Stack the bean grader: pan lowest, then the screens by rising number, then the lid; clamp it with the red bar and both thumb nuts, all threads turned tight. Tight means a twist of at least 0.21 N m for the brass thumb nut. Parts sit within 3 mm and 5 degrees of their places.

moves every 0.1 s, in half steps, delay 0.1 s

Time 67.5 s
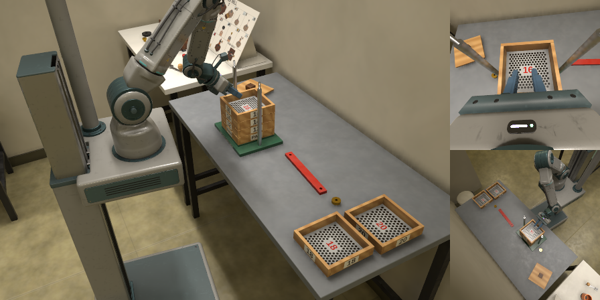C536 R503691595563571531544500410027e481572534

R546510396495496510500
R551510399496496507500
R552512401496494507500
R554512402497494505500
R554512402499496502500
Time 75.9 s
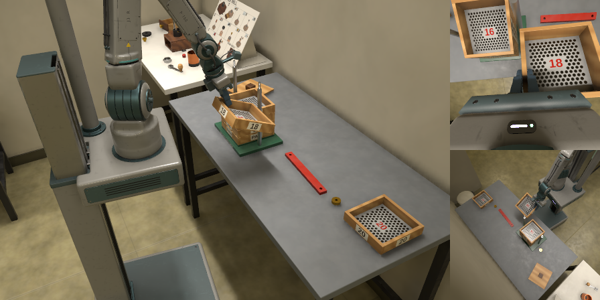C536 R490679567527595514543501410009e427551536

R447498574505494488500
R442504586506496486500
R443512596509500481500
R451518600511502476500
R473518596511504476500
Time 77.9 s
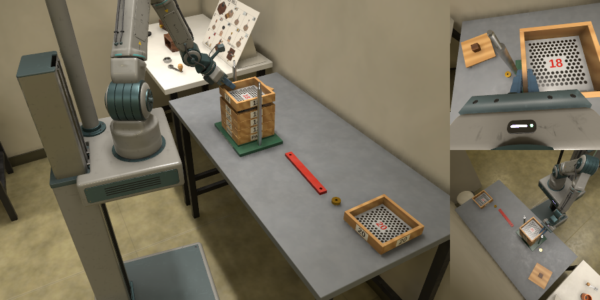C536 R496691617562573528540501408009e431570572

R502508499e510506505
R500512500498500499500e516506506
R499512498e516506504
R499510498e516506504
R499510498e515506502
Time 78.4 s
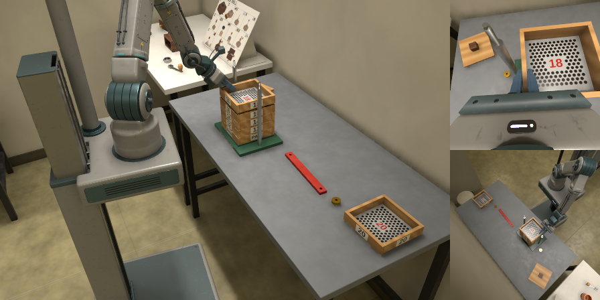C536 R497694617562573527540500408009e435571573

R502510499e516506504
R500510500e516506504
R500498500e500500500
Re492500500
hold
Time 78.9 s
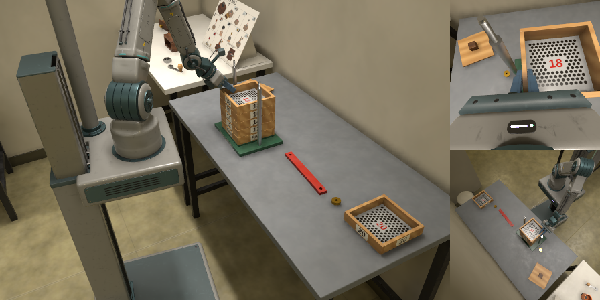C536 R497695617563573527540500408009e437572573

R499500498
hold
hold
R499500498500500500518
hold
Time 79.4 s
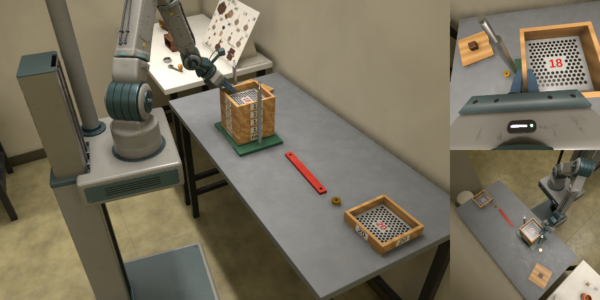C536 R497695617563573528540500408027e437572573

hold
hold
R500472500e497482478
R501446498e493464456
R502440480e490458447
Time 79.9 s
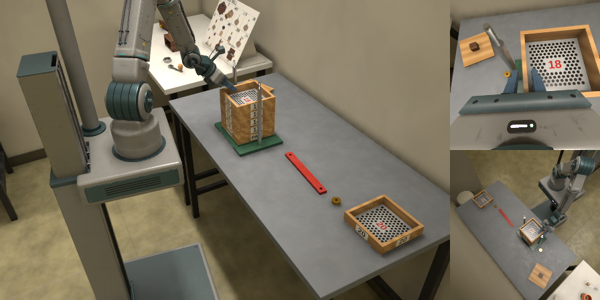C536 R497688617563573528540500408027e436568569

R505454461499500502500
R511472434497498505500
R518486407498496507500
R526496392498496507500
R532502392497498505500
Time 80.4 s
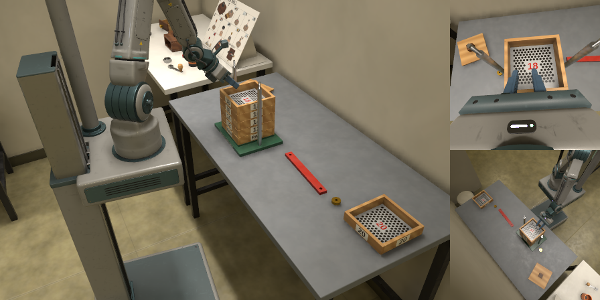C536 R500682598559576528542500409027e440559552

R542508397e554488442
R550512401
R555516406501504502500
R557516412
R561518413500504500500
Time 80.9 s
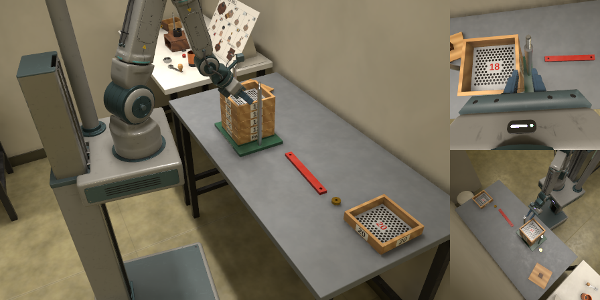C536 R513685573558577527541500409027e455558539

R567518411501504498500
R570520412501504498500e572518426
R570520412501504498500e569522417
R570520414501504498500e566528407
R572522414501504496500e561532398
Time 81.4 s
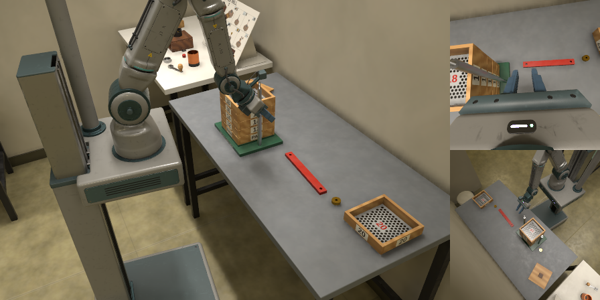C536 R532691550561575525538501408027e473563518

R573524415503502495500e554540390
R573524417503500495500e546546382
R574524419502500493500e540552375
R574526419502500493500e530562372
R574528421504498493500e522570372
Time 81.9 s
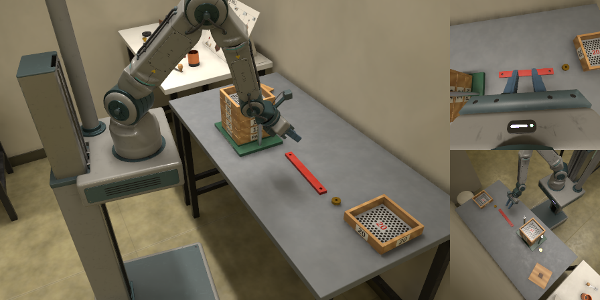C536 R551697529564572526537500407027e485576487

R574528421504496493500e513570385
R573528422504496493500
R571530422504496493500
R571532422502498493500
R570532420503498495500
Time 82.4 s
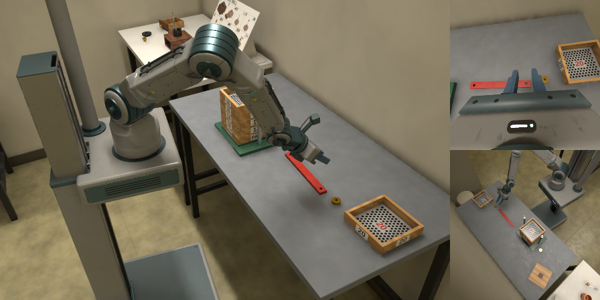C536 R571705508568567530540501408027e487595462

R568532421503496495500
R566534420503496495500
R559536426503496495500
R554538436
R541542450501498498500
